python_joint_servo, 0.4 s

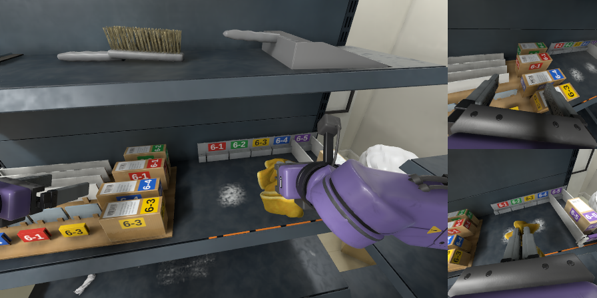R joints 130 56 84 138 37 94 53, 470 -129 1121, 87 8 -49, 9 -100 0, 9. L joints 80 112 120 136 80 51 4, 464 356 1077, 83 -22 -52, -26 -97 0, 94. Torso joints 664. Base. Head 0 34. Camera 139 0 1399, 82 0 -57, 0 -100 0
right.servo_j([2.266, 0.986, 1.462, 2.410, 0.650, 1.644, 0.921])
right.gripper.move(0.009)
left.servo_j([1.396, 1.957, 2.099, 2.377, 1.389, 0.898, 0.061])
left.gripper.move(0.094)
torso.move(0.664)
base.move(0.000, 0.000, 0.000)
head.move(0.001, 0.602)

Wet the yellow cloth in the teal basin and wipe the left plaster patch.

right.servo_j([2.265, 0.989, 1.465, 2.411, 0.653, 1.637, 0.918])
right.gripper.move(0.005)
left.servo_j([1.396, 1.957, 2.098, 2.377, 1.390, 0.898, 0.061])
